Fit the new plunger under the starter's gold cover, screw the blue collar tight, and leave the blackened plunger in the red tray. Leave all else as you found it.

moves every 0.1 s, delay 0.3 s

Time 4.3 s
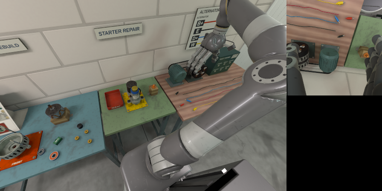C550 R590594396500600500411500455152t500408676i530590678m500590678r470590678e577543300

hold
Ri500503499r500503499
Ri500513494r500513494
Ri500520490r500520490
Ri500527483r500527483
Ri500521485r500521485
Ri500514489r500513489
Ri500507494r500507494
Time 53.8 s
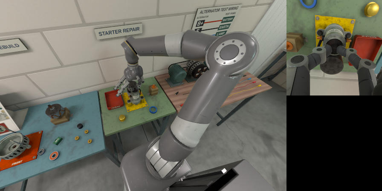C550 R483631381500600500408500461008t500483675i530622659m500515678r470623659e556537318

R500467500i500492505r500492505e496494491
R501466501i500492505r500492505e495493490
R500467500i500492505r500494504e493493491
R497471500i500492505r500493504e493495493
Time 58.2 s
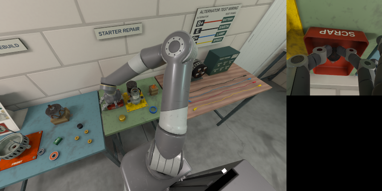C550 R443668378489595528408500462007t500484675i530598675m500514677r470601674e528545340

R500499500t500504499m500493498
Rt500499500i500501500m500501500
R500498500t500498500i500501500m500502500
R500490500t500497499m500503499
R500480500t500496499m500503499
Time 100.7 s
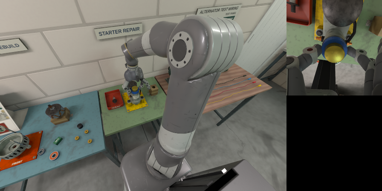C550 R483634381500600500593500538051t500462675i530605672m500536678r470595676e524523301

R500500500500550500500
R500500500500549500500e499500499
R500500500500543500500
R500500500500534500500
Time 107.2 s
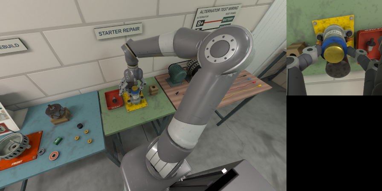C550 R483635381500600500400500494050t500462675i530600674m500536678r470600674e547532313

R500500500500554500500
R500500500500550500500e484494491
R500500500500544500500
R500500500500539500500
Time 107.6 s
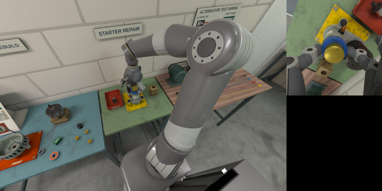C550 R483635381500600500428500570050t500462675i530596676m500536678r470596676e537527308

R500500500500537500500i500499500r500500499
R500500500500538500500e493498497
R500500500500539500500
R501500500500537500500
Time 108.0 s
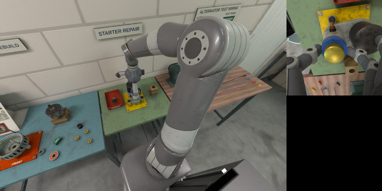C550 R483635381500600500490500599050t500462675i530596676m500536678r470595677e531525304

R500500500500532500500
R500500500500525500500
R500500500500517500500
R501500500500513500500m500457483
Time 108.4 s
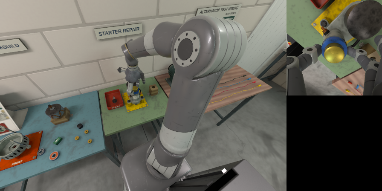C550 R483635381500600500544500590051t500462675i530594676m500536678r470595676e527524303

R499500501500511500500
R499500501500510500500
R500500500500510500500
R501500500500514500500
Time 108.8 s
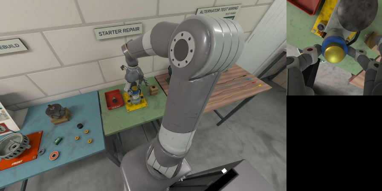C550 R483635381500600500567500574050t500462675i530594676m500536678r470595676e525524302

R500500500499522500500
R500500500499524500500e501500501
R501500498500518500500
R500499500500512501500
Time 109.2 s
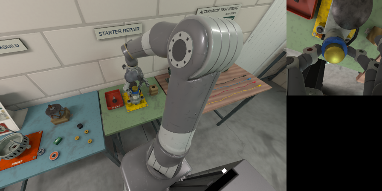C550 R483635381500600501576499565051t500462675i530594676m500536678r470595676e525523301

R500499501500510501500
R500499500500511500500m500458484
R500499500500511500500
R500499501500511500500
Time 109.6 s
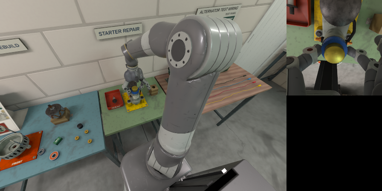C550 R483635381500600500591500541050t500462675i530595676m500536678r470595676e525523302

R500500502500511500500
R500499503500511500500
R500499503500511501500
R500500502500510501500
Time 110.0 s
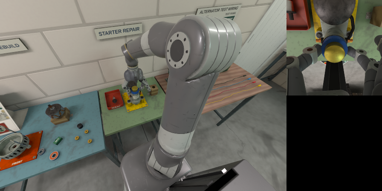C550 R483635380500600500596500528050t500462675i530595676m500536678r470595676e524523301

R500499501500510500500
R500499501500515500500
R500499501500522500500
R500499500500523500500
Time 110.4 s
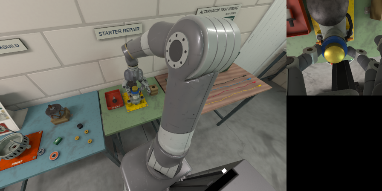C550 R483635380500600500599500516050t500462675i530595676m500536678r470595676e523523301

R500500497500518500500
R500500496500513500500
R500500498500510500500
R500500499500510501500
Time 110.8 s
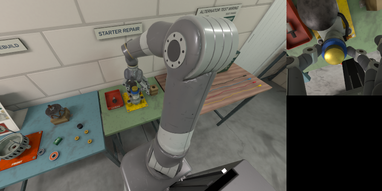C550 R483635381500600500599500488050t500462675i530595676m500536678r470595676e522523301

R500500499500511501500
R500500500500515500500
R500500498499522500500
R499500497499527500500e501500500
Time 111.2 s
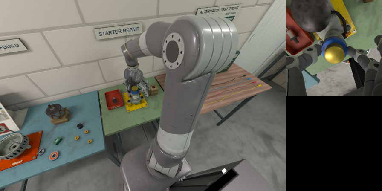C550 R483635381500600500597500475051t500462675i530595676m500536678r470595676e522523300

R499500497500529500500
R500500499500529500500
R499500499500529501500
R500499499500525501500
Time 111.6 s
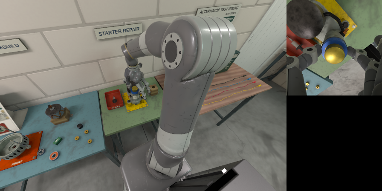C550 R483635381500600500585500447051t500462675i530595676m500536678r470595676e522523301

R501500500500517500500
R502500501500512500500
R503499501500511500500
R504500502500511500500
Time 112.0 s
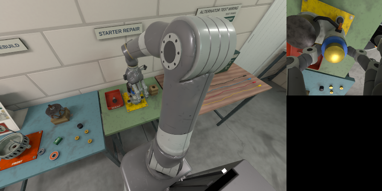C550 R483635380500600500557500418050t500462675i530595676m500536678r470595676e521523300

R504500502501511500500
R503500501501508500500
R502499501
hold
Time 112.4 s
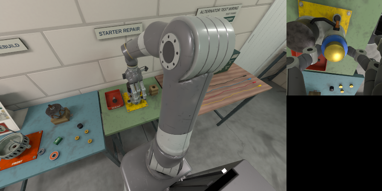C550 R483635380500600499543500410050t500462675i530595676m500536678r470595676e520523300

hold
Rt500514497m500478495
R502499501501500500500t500501500m500499500
R502499501501499500500t500499500m500501500
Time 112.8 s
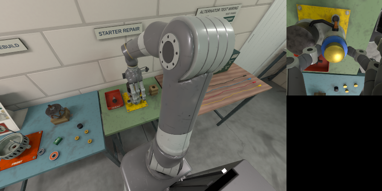C550 R483635380500600500538500408050t500462675i530595676m500536678r470595676e520523300

R502500501501498500500t500498500m500502500
R501500500500492500500t500497500m500503500
R500500500500485500500t500495500i500509496m500505500r500508496
R500500500500478500500t500494500i500516491r500519490
R500500500500471500500t500496500i500517490r500520488e505500501
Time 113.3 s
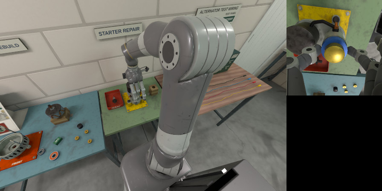C550 R483635381500600500540500408055t500460676i530595676m500539678r470595676e520523300

R500499500500462500500t500498500i500516490r500518488
R500499500500456500500i500511492r500512491
R499500500500460500500i500510493r500508494
R500500500500469500500i500507494
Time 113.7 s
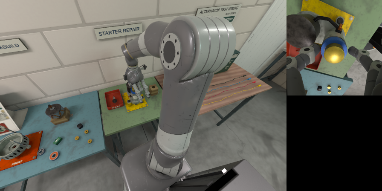C550 R483635381500600500563500422064t500455676i530605670m500543678r470608669e521523300

R501500500500483501500i500505496r500502498
hold
R500500500500500500500i500504496r500501499
Rr500503497
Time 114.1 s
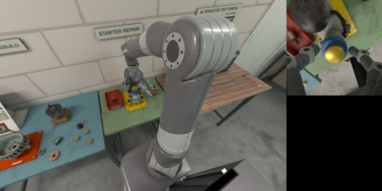C550 R483635381500600500596500471065t500454676i530622660m500543678r470623658e522523301

Rt500504500i500503497m500496500r500503497
Rt500512500m500488500
Ri500503497
Rt500508499i500502498m500489498r500501499
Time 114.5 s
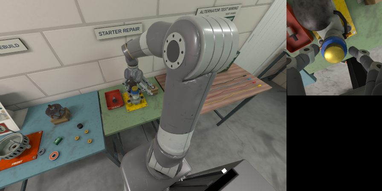C550 R483635381500600500598500481065t500454676i530622659m500543678r470622659e522523300

Rt500517496i500499501m500473492r500499501
Rt500527491i500496504m500458483r500495504
R500500500500502500500t500529490i500493505m500456481r500493506
R500499500500512500500t500532489i500492506m500454480r500492506
R500499500500523500500i500492506r500492506
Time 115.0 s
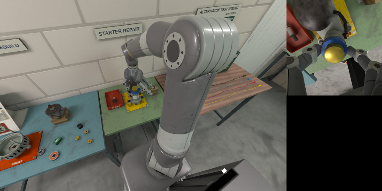C550 R483635381500600500598500480053t500461676i530621661m500537678r470621660e522523301

R500500500500530500500i500492505r500493505
R499500498500531500500i500494504
R498499496500524500500e501500499
R499500499500516500500i500495503
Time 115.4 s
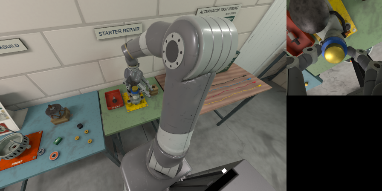C550 R483635381500600500593500464050t500462675i530612667m500536678r470612667e522523300

R500500499499513501500i500496502
R498499498500512501500
R497499497500512500500i500498501m500454481
R498499498500513500500i500497501
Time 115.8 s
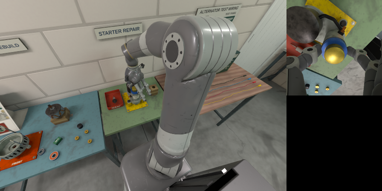C550 R483635381501600500576500435050t500462675i530605672m500536677r470608670e521523300

R499500499500519501500
R500500499500524501500i500497501
R500500500500518500500i500496502
hold
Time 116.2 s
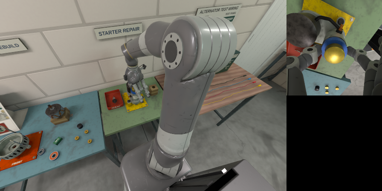C550 R483635381501600500566500425050t500462675i530602673m500536678r470608670e521523300

hold
hold
R504499502t500516496m500475493
R504498502t500499500i500501500m500499500
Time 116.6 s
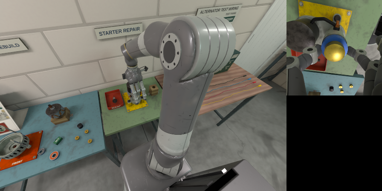C550 R482635380500600500545500411050t500462675i530597676m500536678r470608670e521523300

Rt500499500m500501500
Rt500498500m500502500
R501496501t500497500m500503500
R500491500t500492500i500508496m500507500r500505497
R500483499t500484500i500514492m500517500r500509493
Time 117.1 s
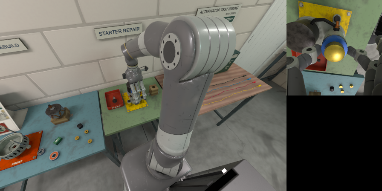C550 R483635381500600500545500411054t500460676i530597676m500538678r470608670e521523300

R501475499i500515491m500515500r500511491
R502468497i500513491m500509500r500510492
R502464495i500511492r500508494
R502466492i500510492r500505496
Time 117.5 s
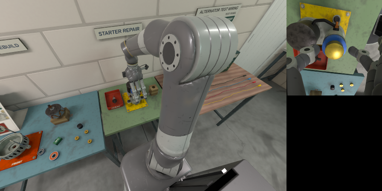C550 R483630381500600500544500410070t500453676i530604672m500546678r470611668e520522297

R503471490i500508493r500505496
R503479491r500506495
R502487494i500504496r500505495
R502494497i500505496
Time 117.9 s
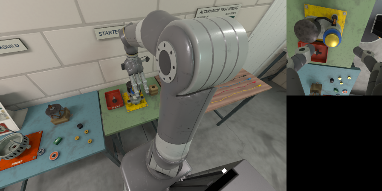C550 R484616378500600501544500410088t500444676i530620661m500555678r470618663e517521289

Rr500503497
Ri500503497
hold
hold
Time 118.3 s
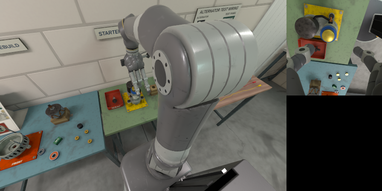C550 R485609376500600500544500410088t500443676i530622660m500555678r470621661e515520283

Rr500505496
hold
Rr500502498
hold
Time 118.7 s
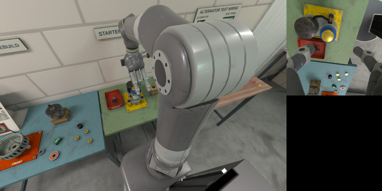C550 R485609375500600500544500410088t500443676i530625657m500555678r470622660e515520284

hold
hold
hold
hold
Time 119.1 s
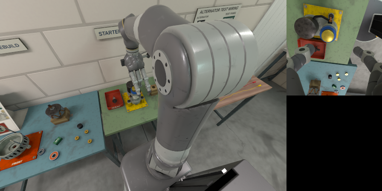C550 R485609375500600500544500410088t500443676i530625657m500555678r470625657e515520284

hold
hold
hold
hold
